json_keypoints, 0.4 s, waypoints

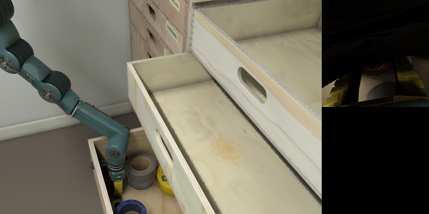R 235 274 11, -6 -9 -99, -100 0 7, 57. Base. Camera 1034 163 1066, -73 27 -63, 34 94 1
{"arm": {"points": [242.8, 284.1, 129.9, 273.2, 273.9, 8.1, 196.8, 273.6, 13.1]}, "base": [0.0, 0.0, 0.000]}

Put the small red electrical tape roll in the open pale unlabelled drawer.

{"arm": {"points": [273.8, 293.4, 244.9, 323.3, 307.4, 131.4, 261.8, 282.0, 121.4]}, "base": [-0.2, 0.0, 0.000]}
